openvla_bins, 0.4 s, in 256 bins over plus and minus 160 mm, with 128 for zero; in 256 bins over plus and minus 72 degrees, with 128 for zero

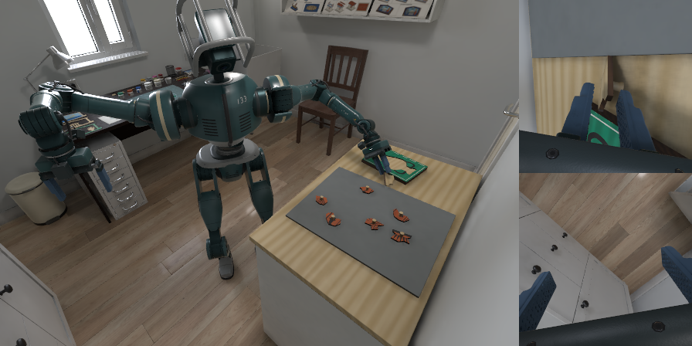R -480 50 702, 5 79 61, 97 -19 16, 110. L 535 -9 1086, 33 93 -12, -29 23 93, 25. Base. Camera 732, -5 -79 -61

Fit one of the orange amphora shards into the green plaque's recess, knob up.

128 128 128 128 128 128 255 131 137 127 128 128 128 58 128 128 128
